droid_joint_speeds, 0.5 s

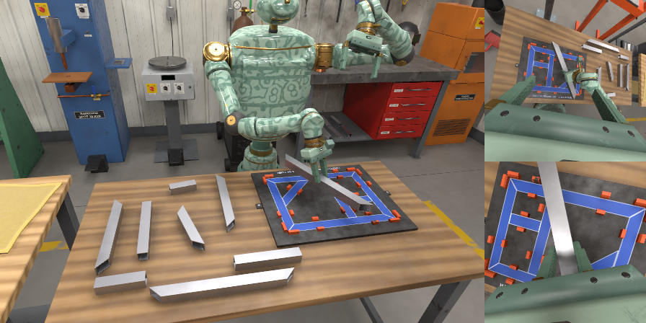R joints 54 -5 -55 77 59 -105 63, 527 87 106, 36 21 -91, 47 -88 -1, 32. L joints 105 58 -55 126 -123 119 27, 407 210 456, 51 -26 -82, -10 -97 24, 110. Torso joints 388. Base. Camera 1352 -378 739, -83 17 -54, 18 98 3

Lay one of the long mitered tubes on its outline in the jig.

[-0.07, 0.17, -0.08, 0.30, 0.50, 0.06, -1.07, 0.99, 0.00, 0.00, 0.00, 0.00, 0.00, 0.00, 0.00, 0.00, 0.000, 0.000, 0.000, 0.000]
